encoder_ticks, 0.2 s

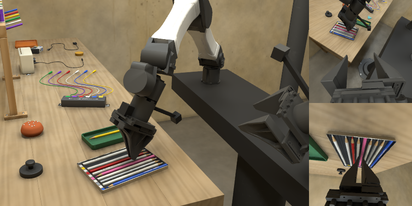R joints 47 51 68 34 105 25, 451 81 28, 49 15 -86, -31 95 -1, 9. L joints -44 -18 141 79 41 81, 252 266 192, 36 -71 -60, -76 -60 25, 75. Camera 643 838 489, -28 -88 -38, -95 30 2
2582,2624,2822,2431,3240,2332,9,1546,1840,3647,2949,2509,2967,75

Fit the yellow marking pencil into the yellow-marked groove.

2570,2580,2847,2445,3227,2320,9,1546,1840,3647,2949,2509,2967,75
